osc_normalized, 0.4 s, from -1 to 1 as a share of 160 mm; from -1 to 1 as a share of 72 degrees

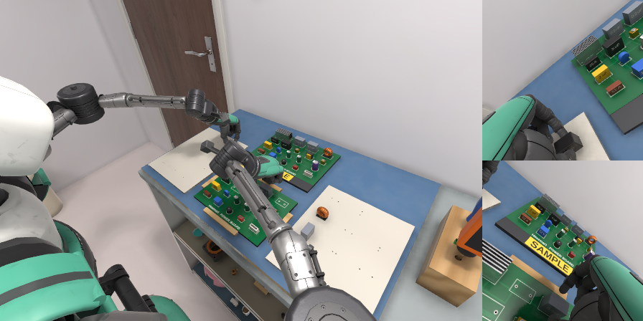R 566 -113 56, 8 -1 -100, 100 0 8, 18, tips 15 25 123, 15 72 125, 7 45 66, -10 41 58, -22 41 52. L 667 122 46, -1 0 -100, -100 -1 1, 7, tips 15 -31 124, 15 -63 125, 6 -43 74, -10 -40 66, -22 -39 60. Base. Camera 216 -425 551, 51 57 -64, 69 -72 -10

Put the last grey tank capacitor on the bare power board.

[-0.056, -0.215, 0.437, -0.002, 0.020, 0.268, 0.53, 0.000, 0.006, 0.004, 0.000, -0.018, 0.000, -0.004, -0.004, 0.028, 0.001, 0.001, 0.017, 0.000, -0.007, 0.033, 0.000, 0.000, 0.000, 0.000, 0.000, 0.000, 1.00, 0.004, -0.024, -0.007, 0.004, 0.024, -0.007, 0.000, 0.000, 0.000, 0.000, 0.000, 0.000, 0.000, 0.000, 0.000, 0.000, 0.000, 0.000]
